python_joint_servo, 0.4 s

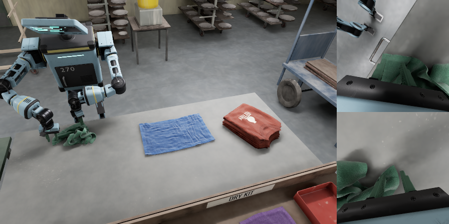R joints 96 32 -104 86 79 -73 -121, 511 -192 840, 1 -6 -100, -3 -100 6, 40. L joints 82 11 -92 98 64 -87 20, 377 -18 839, 0 0 -100, 93 38 0, 39. Torso joints 477. Base. Camera 1696 245 2004, -72 22 -66, 26 96 3
right.servo_j([1.672, 0.556, -1.806, 1.498, 1.384, -1.277, -2.116])
right.gripper.move(0.040)
left.servo_j([1.424, 0.193, -1.602, 1.703, 1.125, -1.519, 0.347])
left.gripper.move(0.039)
torso.move(0.477)
base.move(0.000, 0.000, 0.000)

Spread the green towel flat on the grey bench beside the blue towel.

right.servo_j([1.631, 0.535, -1.814, 1.462, 1.358, -1.245, -2.117])
left.servo_j([1.390, 0.180, -1.625, 1.661, 1.090, -1.484, 0.334])
